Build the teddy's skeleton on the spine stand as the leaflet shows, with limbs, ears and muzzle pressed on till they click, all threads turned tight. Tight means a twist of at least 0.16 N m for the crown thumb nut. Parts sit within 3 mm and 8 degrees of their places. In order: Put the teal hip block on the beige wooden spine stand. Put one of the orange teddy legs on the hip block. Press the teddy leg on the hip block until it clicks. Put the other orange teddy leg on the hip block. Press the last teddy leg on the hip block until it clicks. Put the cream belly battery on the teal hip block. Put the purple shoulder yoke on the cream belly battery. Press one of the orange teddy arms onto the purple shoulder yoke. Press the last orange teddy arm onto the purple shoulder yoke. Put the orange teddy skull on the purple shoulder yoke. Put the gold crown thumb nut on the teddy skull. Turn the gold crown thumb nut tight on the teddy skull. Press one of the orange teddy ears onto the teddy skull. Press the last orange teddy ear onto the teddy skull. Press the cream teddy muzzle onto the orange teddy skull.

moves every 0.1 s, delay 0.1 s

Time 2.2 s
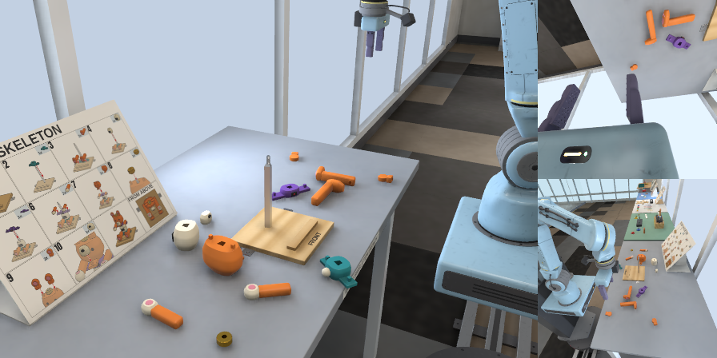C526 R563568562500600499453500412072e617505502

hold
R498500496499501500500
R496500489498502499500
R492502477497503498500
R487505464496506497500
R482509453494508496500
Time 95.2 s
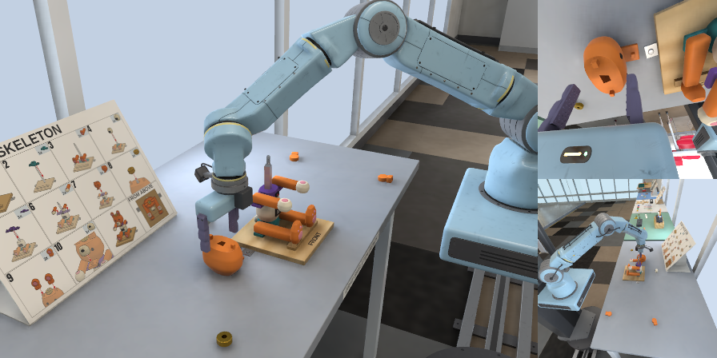C526 R482635459501600500559500581072e546540482

R499527499
R498515498
R499506497
hold
hold
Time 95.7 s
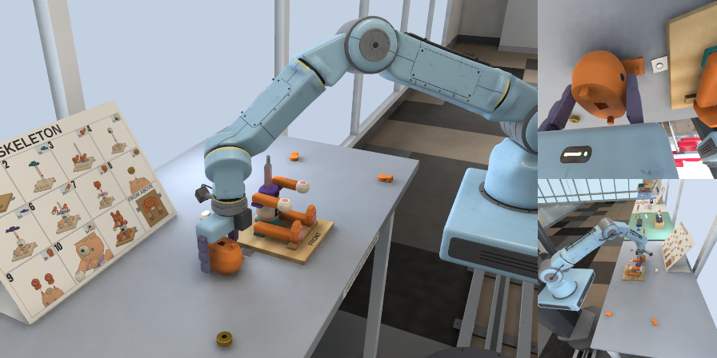C526 R481643459501600499558500581072e544545482

R500500500500500500473
hold
hold
hold
hold
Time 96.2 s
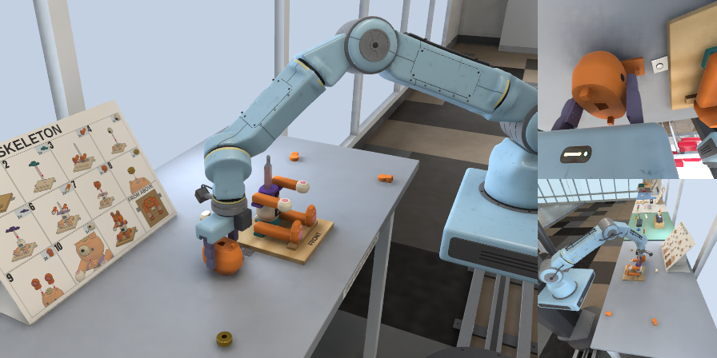C526 R481643459501600499558500581055e544545482

hold
hold
hold
R500493500
R500485500
R499474497500502500500
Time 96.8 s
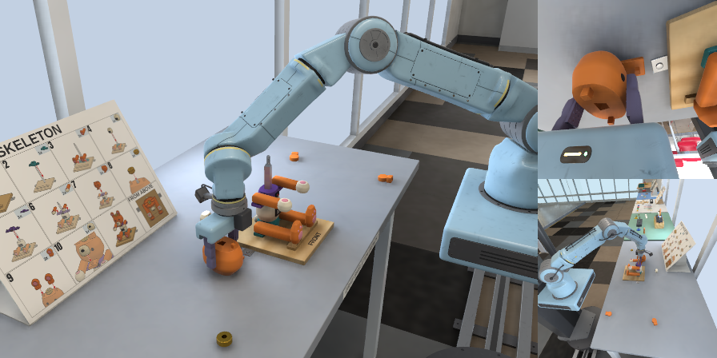C526 R481641459501600499558500581055e544543482

R500465495500505500500
R507456499500516500500
R515451506500527500500
R521451513500533500500
R524455517500536500500
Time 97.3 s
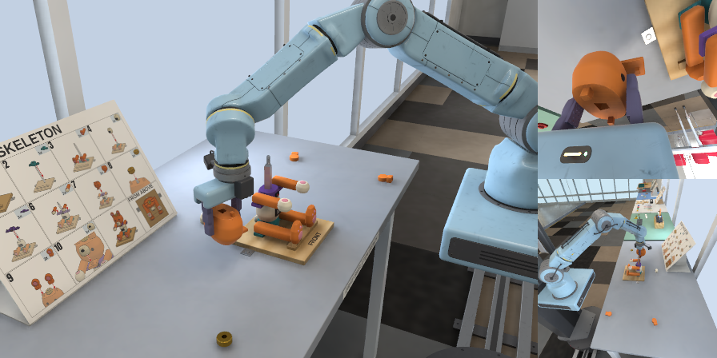C526 R485620459500600499580500560055e554526482

R526456520500538499500
R527456521500538499500e534462499
R526459522501537500500
R525462523501536500500
R523468528500536499500
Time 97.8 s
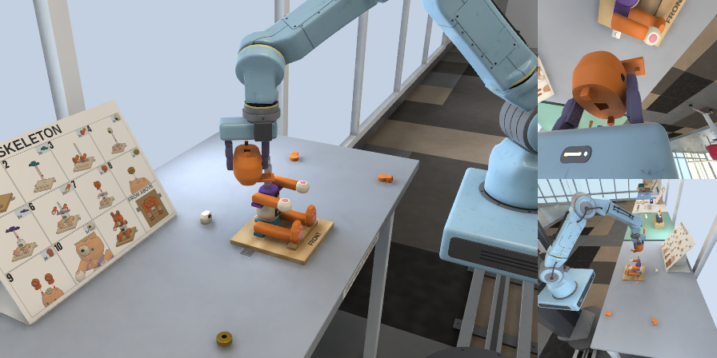C526 R499596470500600500600500494055e573506483

R519477532500533499500
R511494530500522499500
R503510524500510500500
R498518514501504500500
R499516506
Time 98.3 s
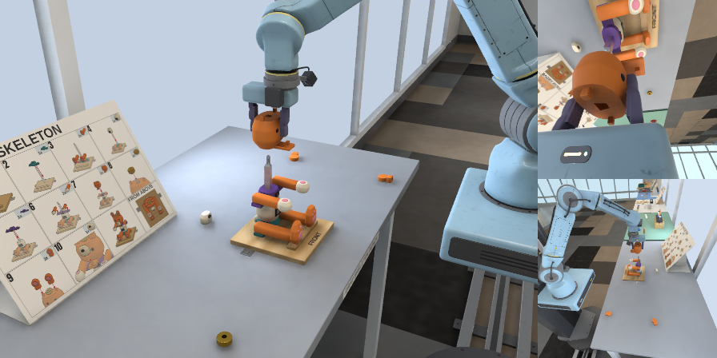C526 R506592485501600499589499454055e577502486

R500508501
R500502500
hold
hold
R500504500499500501500
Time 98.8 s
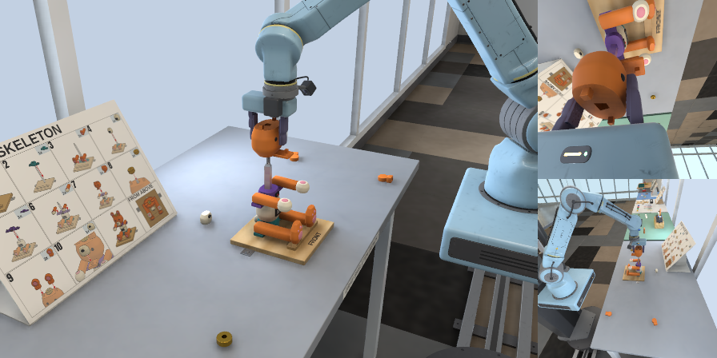C526 R506595485501600500588499453055e576503486

R500509500
R500513500
R500516500
R500519500
R500523500
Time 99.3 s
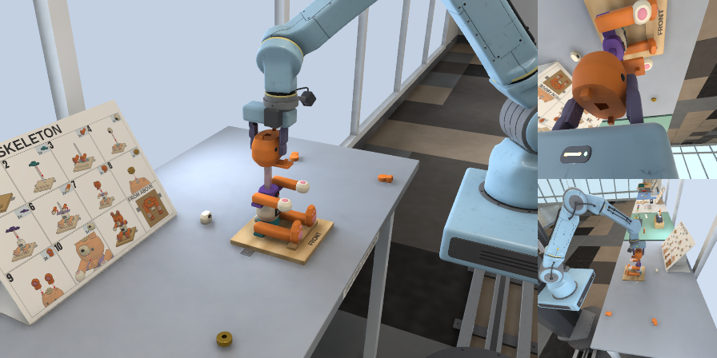C526 R506603485500600499588500453055e573505487

R500527500
R500529500
R500522500
R500514500
R500506500
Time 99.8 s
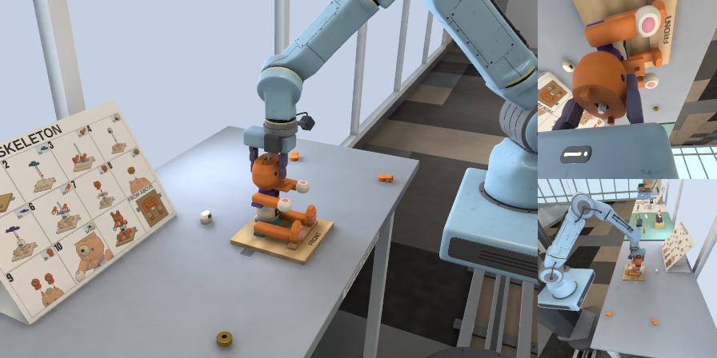C526 R506615485500600499588499453055e567510487

R500501500
hold
hold
R500500500500500500510
R500500500500500500508
hold
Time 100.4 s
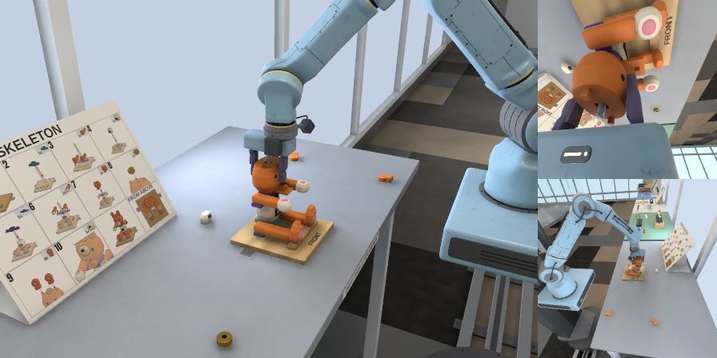C526 R506616485500600499588500453063e567510487

hold
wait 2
R501496499
R502489499
R502478499
R501469500e515487497
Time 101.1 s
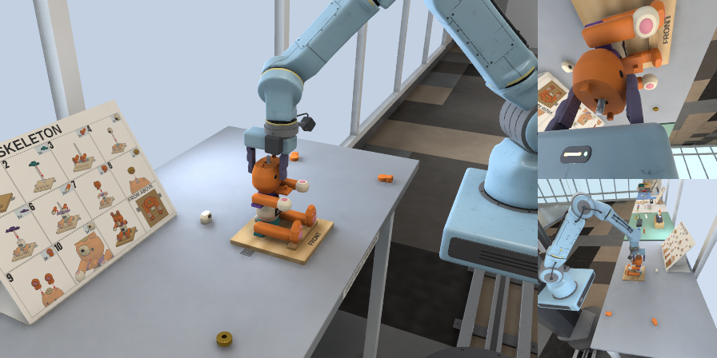C526 R506613485500600499588500453063e570508487

R500466499500499500500
R499471497500498500500
R496482488500493500500
R494492477500487500479
R490500464500480500500
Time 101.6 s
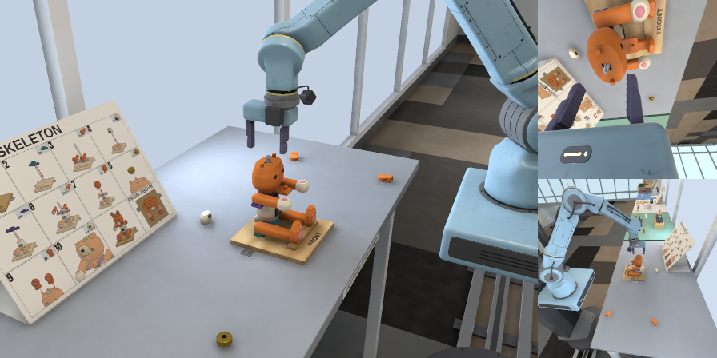C526 R505598481500600499592500460063e575504485

R487507455500474500500
R485514448501470499500
R484520447501469500500
R484524447500470500500
R485527449499471500500
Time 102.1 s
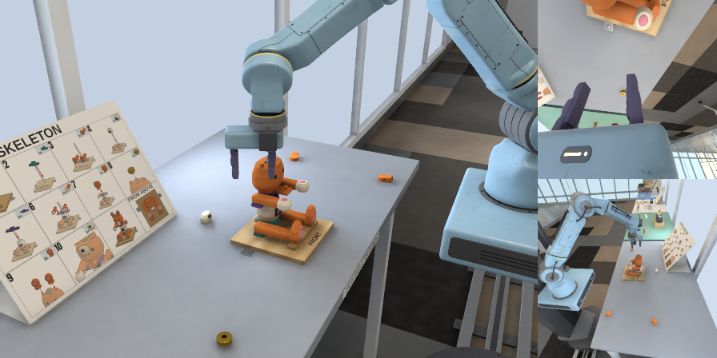C526 R498605456501600500599499510043e564515476

R485529449500471500500
R485530449500471501500
R486530450500472501500
R486531451500472500500
R486532452499472500500
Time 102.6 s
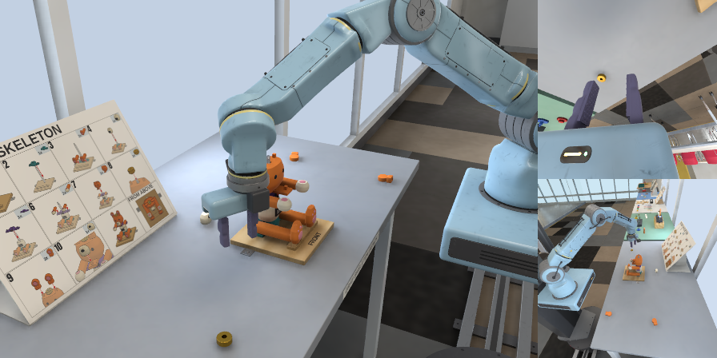C526 R490621428501600500579499561042e552536462

R486533455499474500500
R488531462500478501500
R491527471500483501500
R495521483500490500500
R497516493500496500500
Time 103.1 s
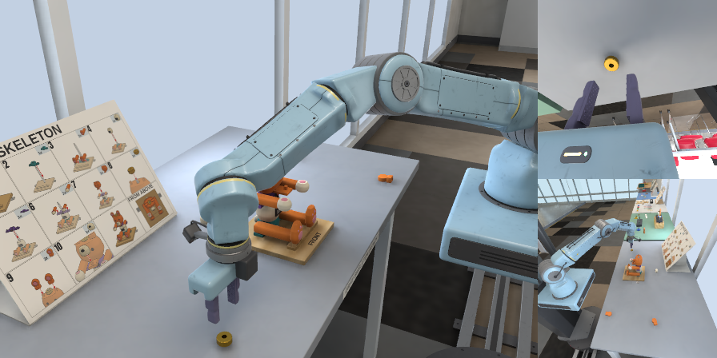C526 R484637408501600500548499588042e547560450

R499509498
hold
hold
hold
R500504500499500500500
R500508500
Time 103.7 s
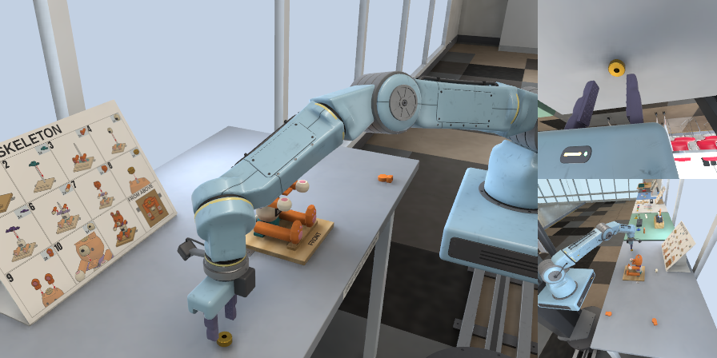C526 R483640407501600500547500588042e547562450

R500514501
R500516500
R499513498
R498507497
R499503498
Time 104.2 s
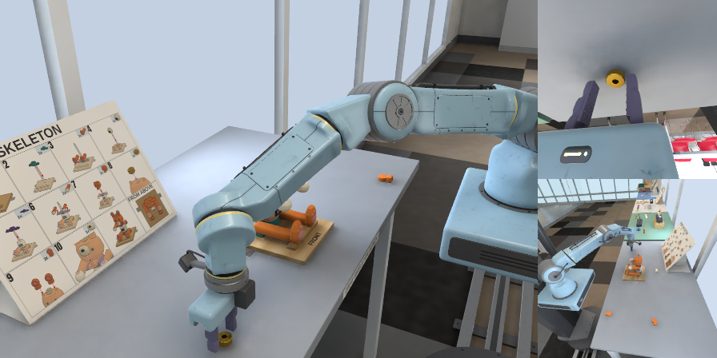C526 R483647406501600499547500588042e546567449

hold
hold
R500500500500500500473
hold
hold
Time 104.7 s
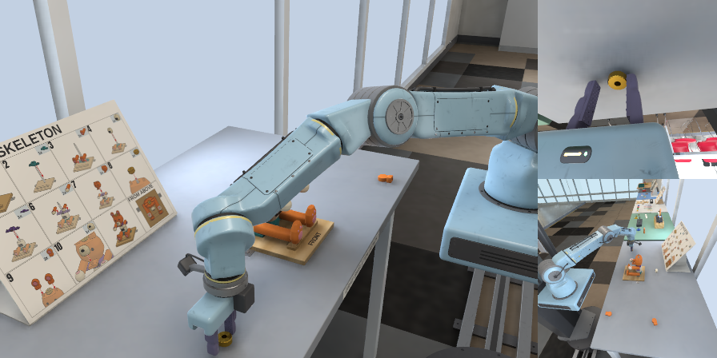C526 R483647406501600499547500588030e546567449

hold
hold
hold
hold
hold
R500493500
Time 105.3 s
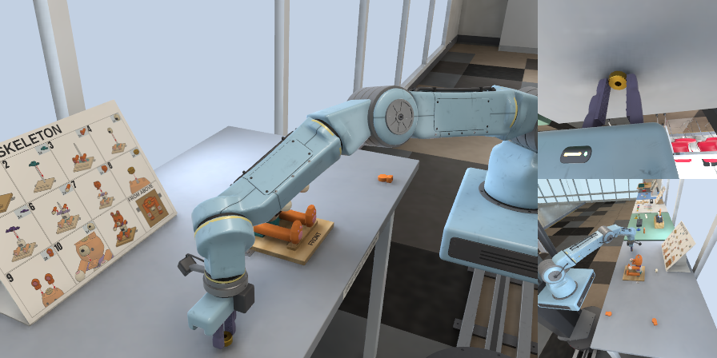C526 R483647406501600499547500588024e546567449

R500486501
R501479507
R503475515
R505469527500501500500
R508468537
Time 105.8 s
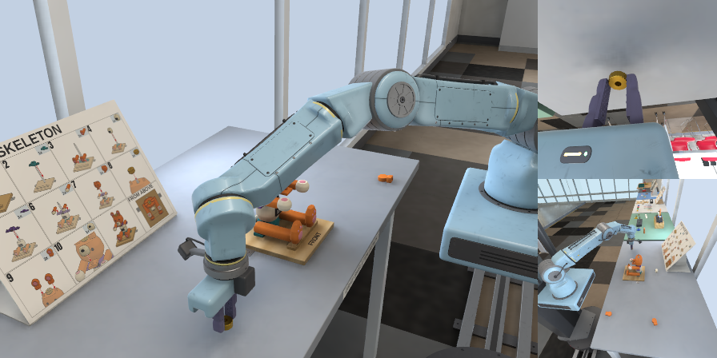C526 R484638411501600499547500588024e547554454

R510466545500502500500e510449531
R511465548
R511464549500502499500
R510465550
R510466550500501500500
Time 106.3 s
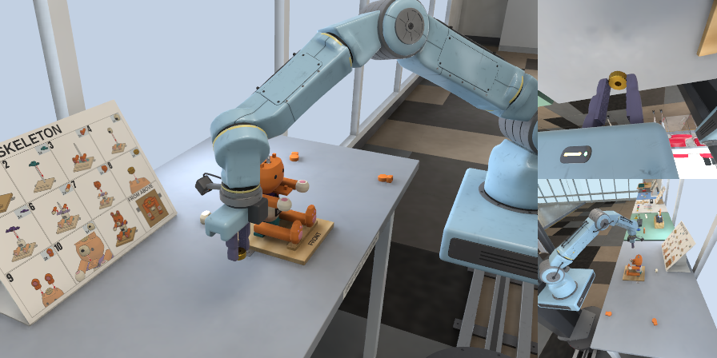C526 R489619436501600499550500587024e554528473

R511467550500502500500
R511467552
R511469553501502499500
R511472554
R511477555500502499500
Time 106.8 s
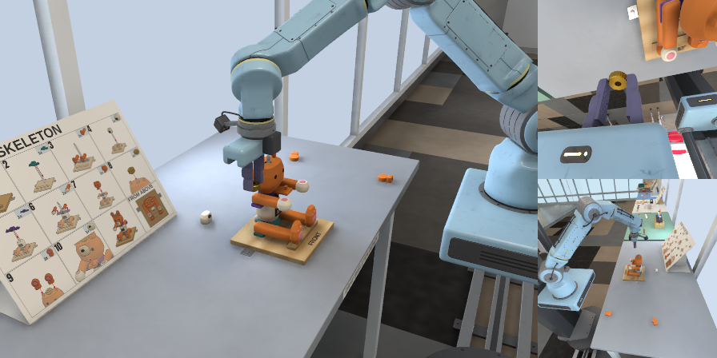C526 R496601464501600500552500585024e566512490

R511483554
R510491549500502500500
R508499538
R505506525
R502511513
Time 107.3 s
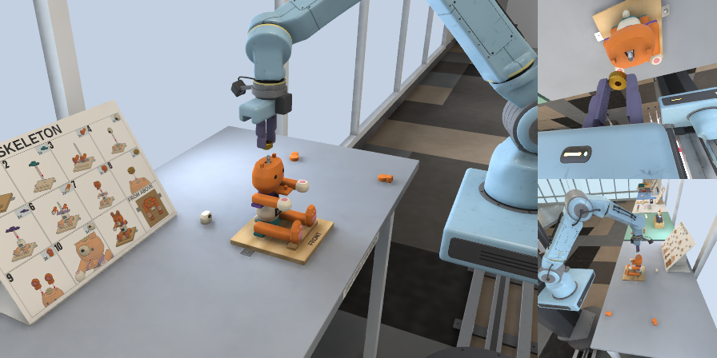C526 R501596489500600499555500584024e572507502

R501512505e496502499
R500507501
R500502499
hold
hold
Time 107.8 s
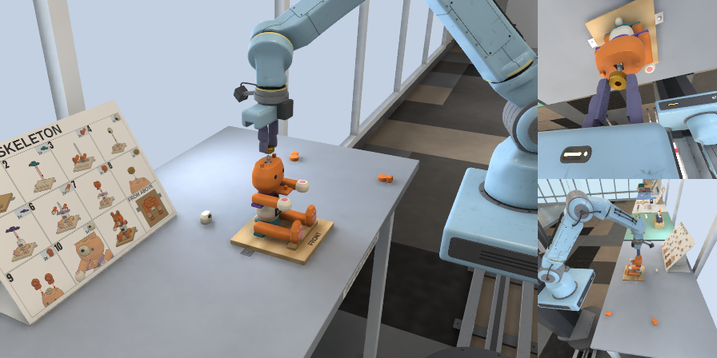C526 R501599491501600499555500584024e571507502

R500503500500500501500
R500506500
R500508500
R500507500
R500506500
R500505500
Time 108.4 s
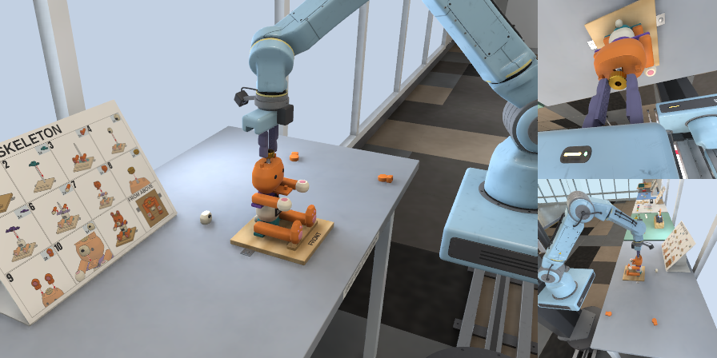C526 R501603491500600499555501584024e570508502

hold
R500501500
hold
hold
R501501499500511500500
R502501498500525499500
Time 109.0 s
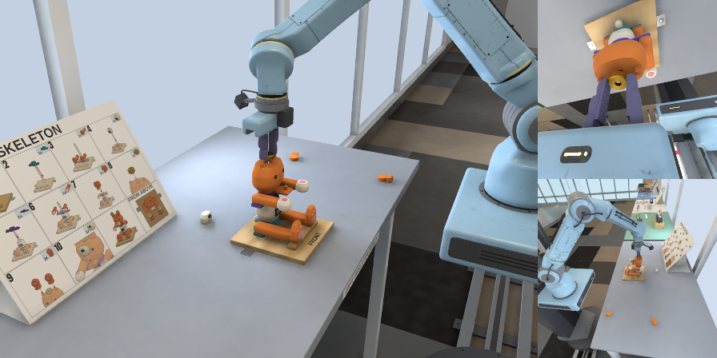C526 R502603491500600499560501580024e570508501

R503501497500539499500
R503501496500549500500
R503501495500554500500
R501501494500554499500
R500501494500555499500e500500477
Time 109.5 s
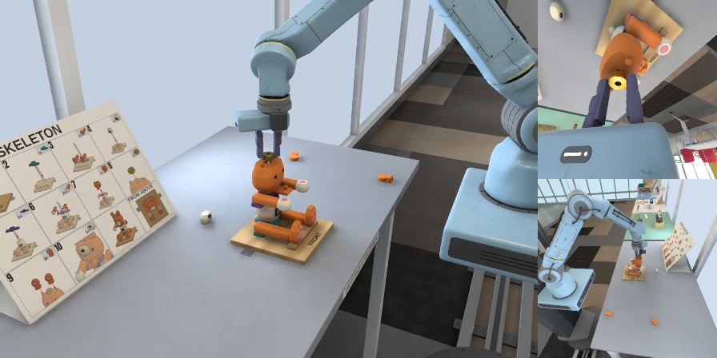C526 R503603489500600499600500504024e571507493

R499501494500555500500
R498501494500555500500
R497501495500555500500
R496501495500555499500
R495501496500555499500
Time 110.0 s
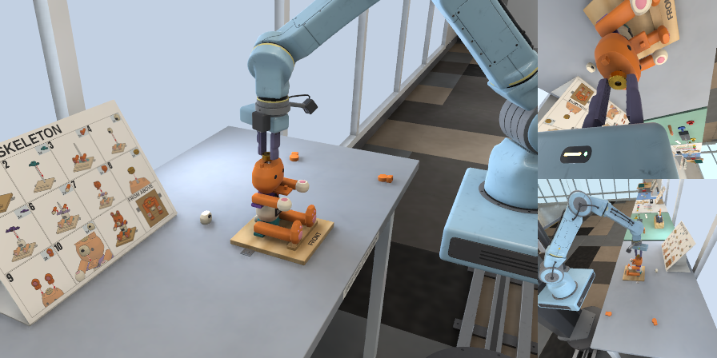C526 R501604486500600500554499416024e570508482

R495501497500554500500e496507477
R494501499500554500500
R494501500500554500500
R494501501500555500500
R495501502500554500500
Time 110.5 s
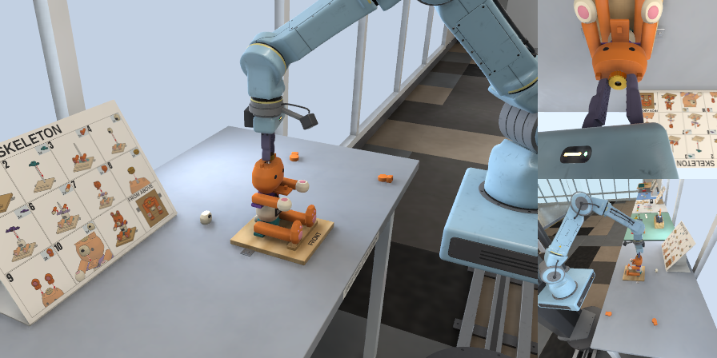C526 R498604486500600500455500411024e568512471

R495501503500554500500
R496501504499555500500e495513480
R497501505499554500500
R498501505500554500500
R499501505500554500500
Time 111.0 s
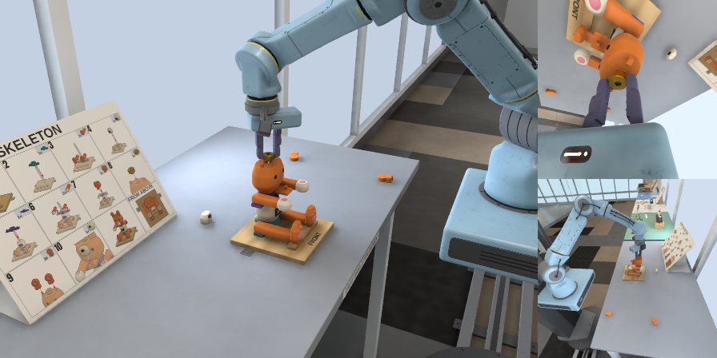C526 R497604489500600500400500492024e566518461

R501501505500555500500
R502501505500555500500
R503501505500554500500e496517479
R504501504500554500500e496519478
R505501503500554500500e497519479
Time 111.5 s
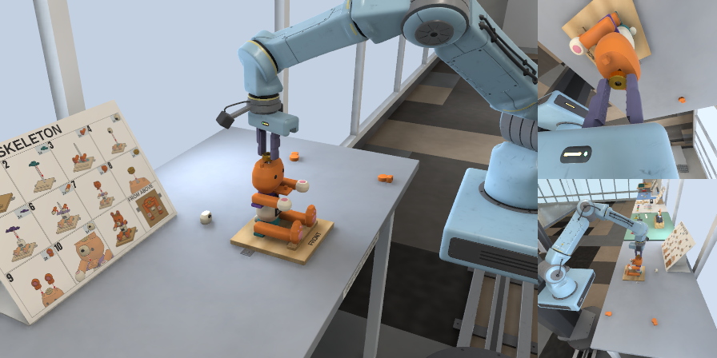C526 R498604491500600500442500581024e564527450

R505501502500555500500
R506501501500555500500
R506501500500554500500
R506501498500555500500
R506501497500555500500
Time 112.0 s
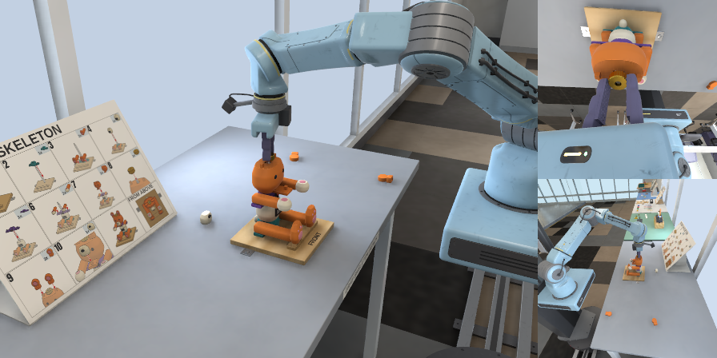C526 R501604492500600500541500591024e562538440

R505501496500554499500
R504501496500552499500e495532484
R503501496500542500500e494537484
R502501497500531500500e494537487
R501501498500516500500
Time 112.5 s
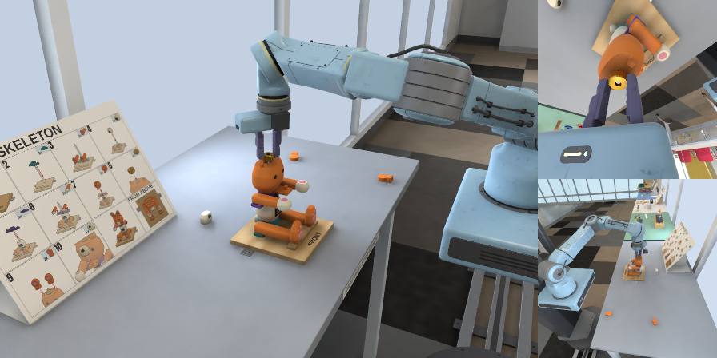C526 R502604490500600499595501530024e560555432

R501501499501506500500
hold
hold
R500501500500499499510
R500501499500499499509
